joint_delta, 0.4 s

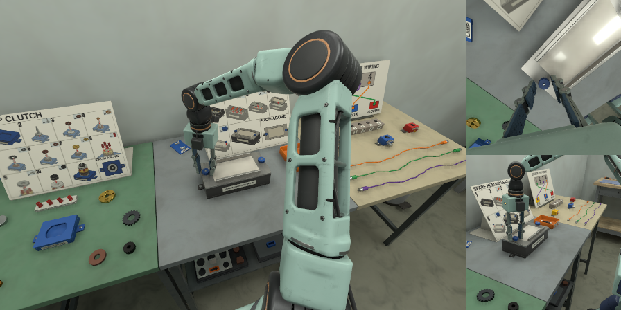R joints 32 44 53 96 -39 61 -117, 544 44 96, -1 1 -100, -50 -87 -1, 39. Torso joints 357. Base. Camera 0 110 650, 71 -22 -67, -30 -95 0

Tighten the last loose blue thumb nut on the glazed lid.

R546558596497413551075500
